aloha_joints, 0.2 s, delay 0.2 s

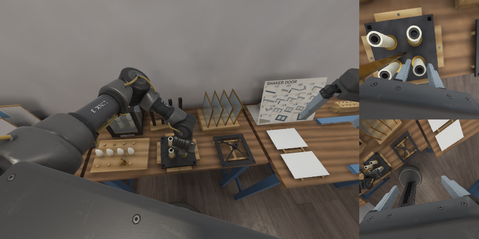R joints -33 140 52 121 -72 37 163, 428 -308 506, 0 0 -100, 0 -100 0, 110. L joints 79 5 -123 102 -60 -31 4, 443 73 81, 24 0 -97, -2 -100 0, 42. Torso joints 935. Base. Head 14 52. Camera 123 18 774, 60 15 -79, 25 -97 0
[1.380, 0.085, -2.149, 1.775, -1.040, -0.545, 0.079, 0.38, -0.578, 2.442, 0.916, 2.113, -1.254, 0.641, 2.840, 1.00, 0.935, 0.000, 0.000, 0.000, 0.249, 0.907]

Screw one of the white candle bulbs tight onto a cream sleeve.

[1.459, 0.080, -2.128, 1.858, -1.094, -0.503, 0.165, 0.41, -0.577, 2.440, 0.916, 2.116, -1.254, 0.640, 2.841, 1.00, 0.936, 0.000, 0.000, 0.000, 0.249, 0.907]
